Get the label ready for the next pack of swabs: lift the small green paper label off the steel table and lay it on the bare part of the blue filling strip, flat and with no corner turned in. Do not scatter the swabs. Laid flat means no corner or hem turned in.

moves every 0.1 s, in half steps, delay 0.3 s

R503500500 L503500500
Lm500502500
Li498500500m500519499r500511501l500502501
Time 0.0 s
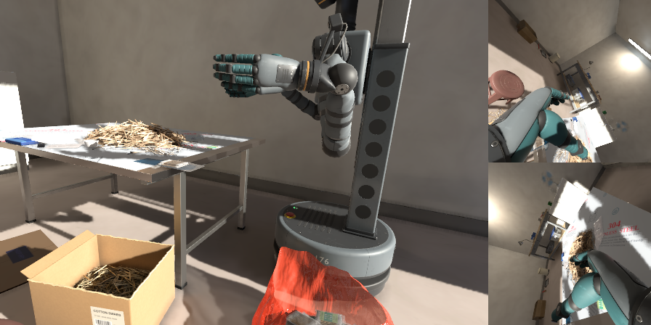C513 R491475543439493421423532556096t515488623i521606624m504606625r487607622l472604602e596505579 L495475401428487568569490572096t515512623i521394624m504394625r487393622l472396602e568522433

R500498500 Li496500500m500544485r500542494l502524507
Li495500500m502554462r502563467l506554496
Lm502539457r503549448l507560468
Li498500500m502516471l505536455
L502498499l501509466
Lm500501494l500499485
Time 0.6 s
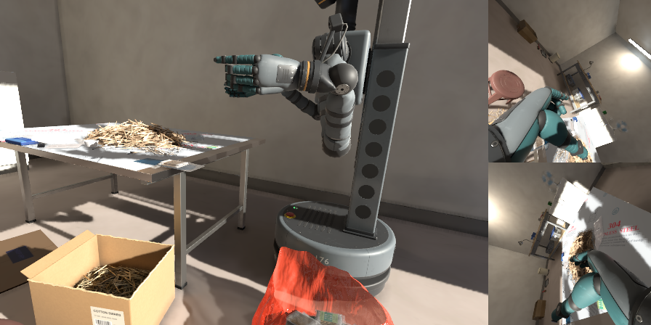C513 R491475544439493421423532556096t515488623i521606624m504606625r487607622l472604602e596505579 L495475401428488568569490572076t515512623i516395624m505449598r489452601l476440605e568522433

Li500501500m500500495r500499495l500499494
L491502511494504499500t500499500i500501500
L477504529482510496500
L464510550471516494500
L456518569464520494500
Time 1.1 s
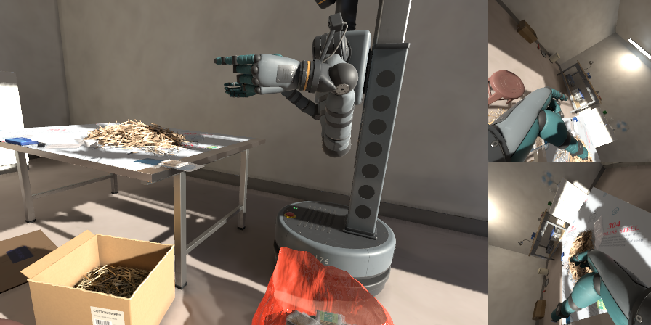C513 R491475544439493421423532556096t515488623i521606624m504606625r487607622l472604602e596505579 L495475401428488568569490572071t515512623i515396624m506457575r490460568l479461560e567522433

L453526585459524495500
L452532598456526497500
L456538603453524499500
L461542607452524502500
L465546609454526504500e487506524
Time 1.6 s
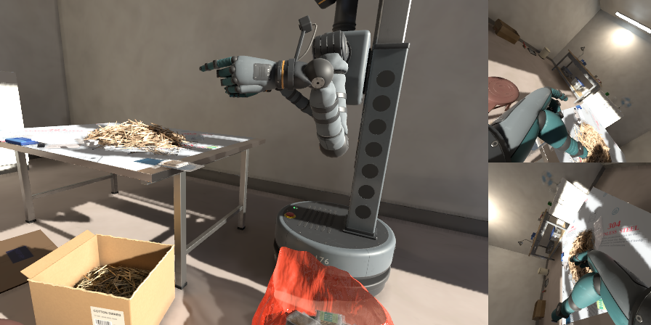C513 R491475544439493421423532556096t515488623i521606624m504606625r487607622l472604602e596505579 L484481420441515580581507558070t515511623i515396624m506457574r490460566l479461560e564522432

L469548611453526507500e497502510
L475548609451526508500e517492473
L483552610451528510500e520482439
L491554612450530513500e506480437
L498556614450530516500e486492470
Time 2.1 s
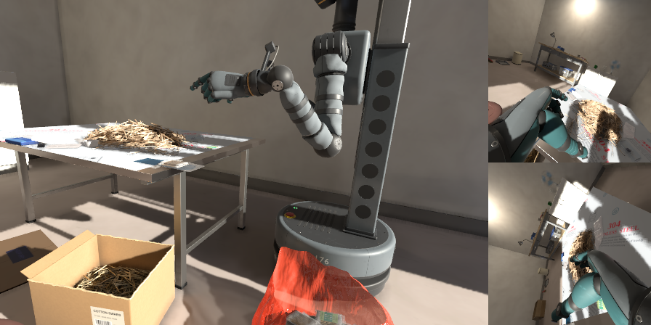C513 R491475544439493421423532556096t515488623i521606624m504606625r487607622l472604602e596505579 L475493446458545579590528532070t515511623i515396624m506457574r490460566l479461560e563523436

L508554615450530519500
L518552615447530523500
L524548606450528523500
L527544593455526523500
L525536573464522518500
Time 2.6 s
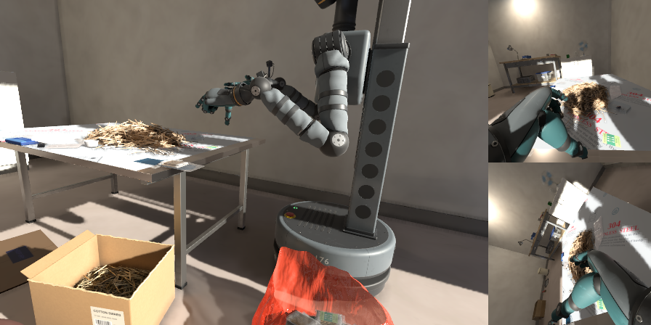C513 R491475544439493421423532556096t515488623i521606624m504606625r487607622l472604602e596505579 L474509477469574560588546488070t515511623i515396624m506457574r490460566l479461560e562521426

L520526555473518514500
L515518538481512511500
L511512526487508507500e492500503
L506508515493506505500e489498495
R502500499 L503504508
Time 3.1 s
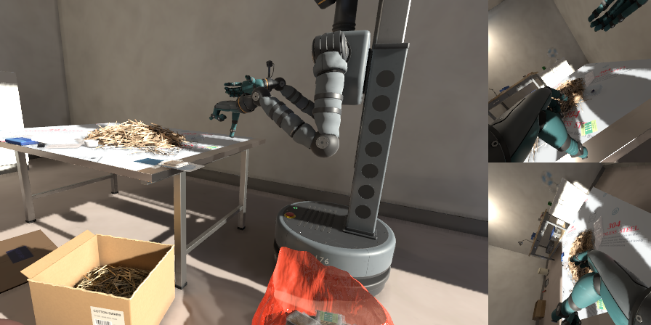C513 R491475544439493421423532556096t515488623i521606624m504606625r487607622l472604602e596505579 L480520499464587535572550451070t515511623i515396624m506457574r490460566l479461560e559523433

hold
L502500499500500500500
hold
hold
hold
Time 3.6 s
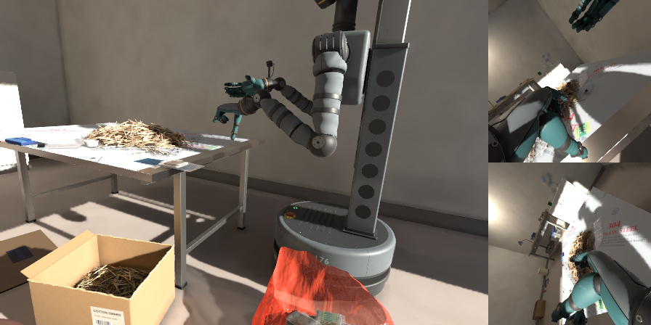C513 R491475544439493421423532556096t515488623i521606624m504606625r487607622l472604602e596505579 L481523503462587531567549444070t515511623i515396624m506457574r490460566l479461560e558523433

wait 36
L499514491
L496532481
L497548478
L498556480500498500500
L500558486
L500554493
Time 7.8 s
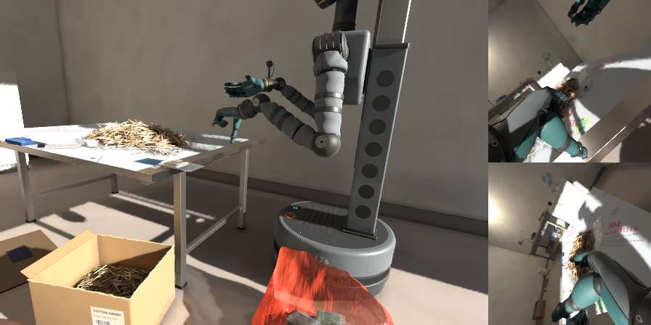C513 R491475544439493421423532556096t515488623i521606624m504606625r487607622l472604602e596505579 L480529500462587531567549444070t515511623i515396624m506457574r490460566l479461560e560522429

L500542497
L500530497
L502520499
L500514500
L500508500
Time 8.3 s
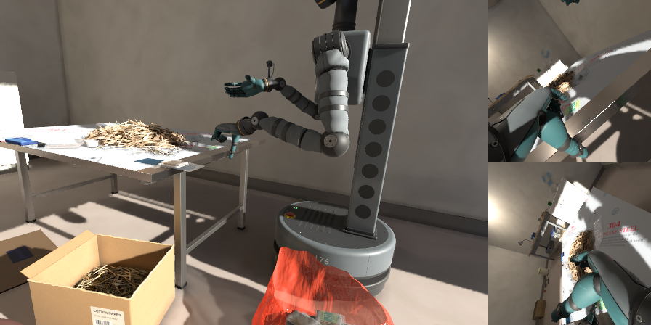C513 R491475544439493421423532556096t515488623i521606624m504606625r487607622l472604602e596505579 L480542498462587531568549445070t515511623i515396624m506457574r490460566l479461560e564521427

hold
hold
L502500499
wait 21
L504506499
L506514498
L505518497
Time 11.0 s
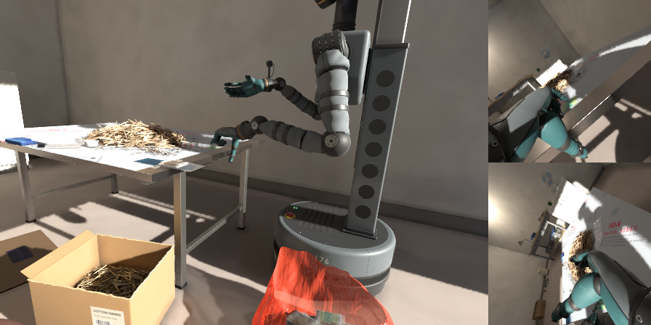C513 R491475544439493421423532556096t515488623i521606624m504606625r487607622l472604602e596505579 L480544498462587531568549445070t515511623i515396624m506457574r490460566l479461560e565521427

L505514497
L514506495500498500500
L525504490500496500500
L535502487500492500500
L543502484500490500500e550490498
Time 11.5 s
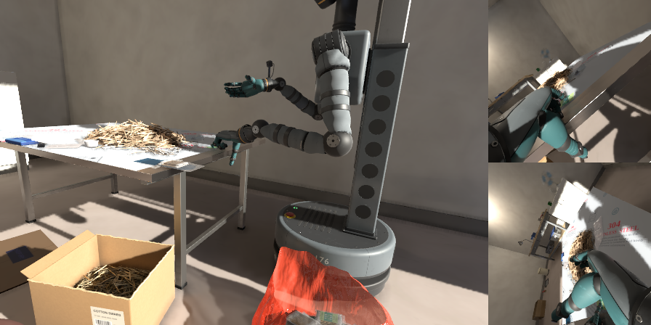C513 R491475544439493421423532556096t515488623i521606624m504606625r487607622l472604602e596505579 L481547497462587531568549445071t515511623i515394623m506457574r490460566l479461560e566521426

L546502482499490498500i500503501e549484490
L544500483499492498500e549482492
L533500488500494500500e539486499
L520502493500496500500i500504501
L509502496i500504501
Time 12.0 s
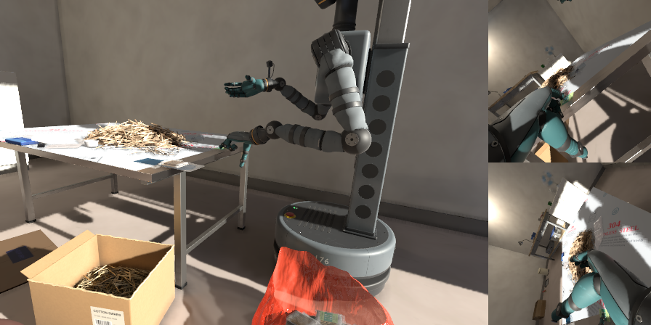C513 R491475544439493421423532556096t515488623i521606624m504606625r487607622l472604602e596505579 L491547493460587528572549450071t515511623i515393623m506456574r490460566l479461560e578518426

L505502497i500505501
L503502498i500507502
Li500508502
L502502499i501510503
Li501511503
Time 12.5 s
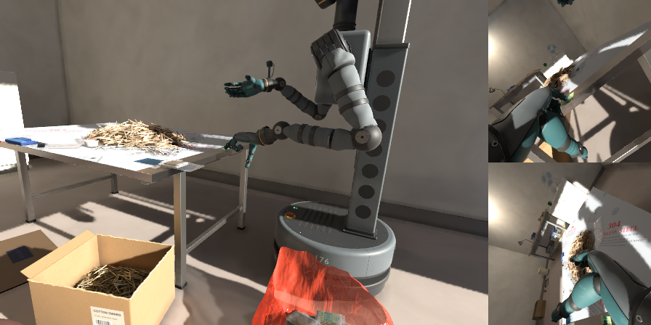C513 R491475544439493421423532556096t515488623i521606624m504606625r487607622l472604602e596505579 L495547492459587527573549452071t515511623i515395623m506456574r490460566l479461560e584516425

Li501512503
Li501512503
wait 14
Li500510502
hold
hold
hold
L509508496498498497500
L517508493498496497500
L519508492498496497500
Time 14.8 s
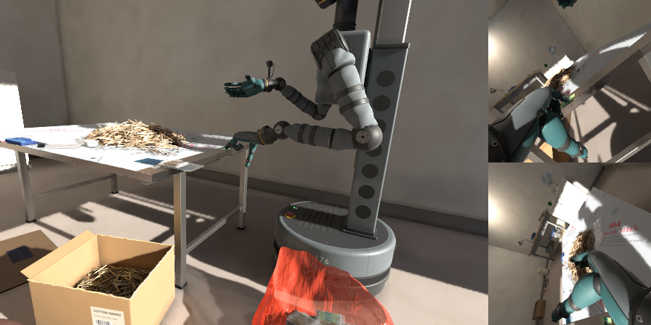C513 R491475544439493421423532556096t515488623i521606624m504606625r487607622l472604602e596505579 L495547492458586527572550452068t515511623i515399625m506456574r490460566l479461560e585515425

L515506494498496497500
L511500495
L505492497i501510502
L502492499
hold
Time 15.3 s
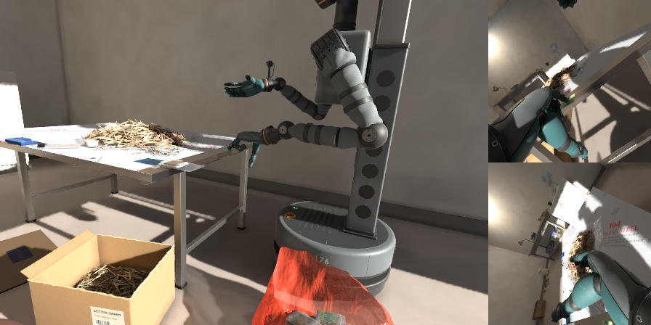C513 R491475544439493421423532556096t515488623i521606624m504606625r487607622l472604602e596505579 L499546491457587526574550455068t515511623i515400625m506456574r490460566l479461560e590514427

L500496500
Li500499500
Li500491499
Li500488497
Li500490497
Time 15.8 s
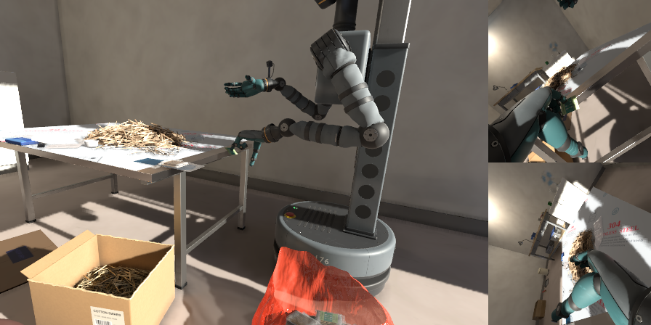C513 R491475544439493421423532556096t515488623i521606624m504606625r487607622l472604602e596505579 L499545490458587525575549454064t515511623i516409627m506456574r490460566l479461560e590514427

hold
hold
hold
hold
hold
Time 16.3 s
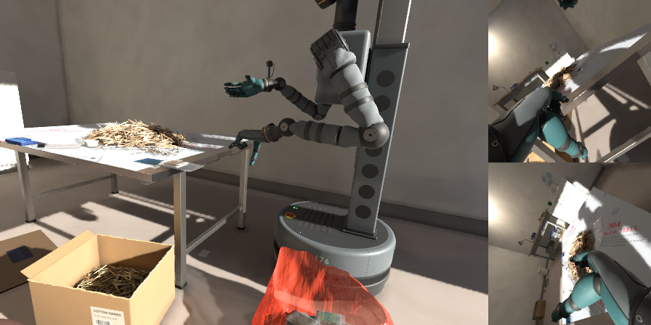C513 R491475544439493421423532556096t515488623i521606624m504606625r487607622l472604602e596505579 L499545490458587525574549454068t515511623i516400626m506456574r490460566l479461560e590514427

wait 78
R502490499 L516502491500502500500t500496501i499499499
R502476499 L529508482499506498500t500488502i499504500
R502456499 L531528471499508498500t500484501i500509499
R500442497 L524548468499510498500t500487500i500506499
R500430497 L506564471499512496500t500490499i500504498
R502420499 L487570475499510496500t500489500i500506499
R502412499 L472564481498510497500t500487500i500511500
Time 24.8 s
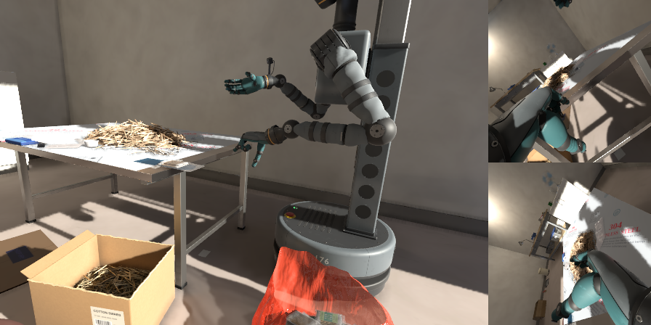C513 R491469544439493421423532556096t515488623i521606624m504606625r487607622l472604602e592502581 L504549486460588526573547450050t515498625i515409627m506456574r490460566l479461560e591509418

R502408499 L463552490499508498500t500489500i500513500
R502410499 L462534495499506498500t500491500i500512500
R502414499 L466520497499506498500t500492500i500512500
R502424499 L476512500t500492500i500511500
R502436499 L481506501500502500500t500499499i500504499
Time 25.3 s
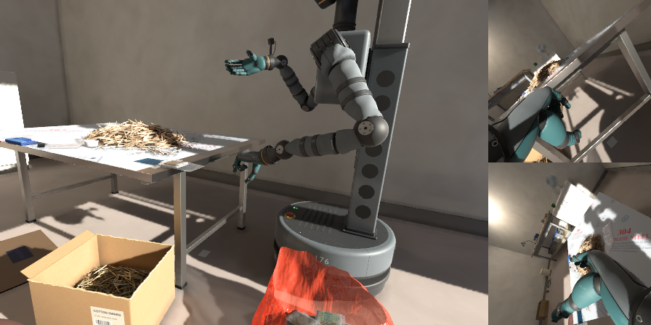C513 R491448544439493421424532556096t515488623i521606624m504606625r487607622l472604602e582493585 L500565481465589529569545444028t515482624i515421625m506456574r490460566l479461560e579510412

R502454499 L488502501t501486497i502515496m500500498r500500498l500500498
R502470499 L494500502t500498500i500502500m500500501r499500500l501500500
R503486500 Lm500500501r500500501l500500501
R503496500 Lt500496499i500503499m500499500r500499500l500500501
Lt501483495i502517494m500500497r500500497l500500498
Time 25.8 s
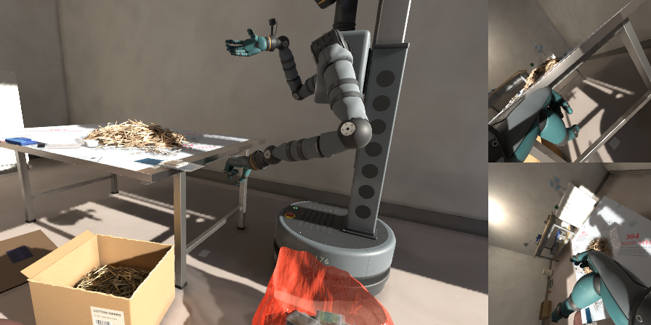C513 R491430543439493421423532556096t515488623i521606624m504606625r487607622l472604602e572480588 L493568481467590529568544441010t515471623i516437624m506457573r490460566l479461559e569512410

Lt500499500i499500500m500500501r500501500l501500500
Lt499508502i498491503m500500501r500500501
Lt499510503l500500501
Li499495501
hold
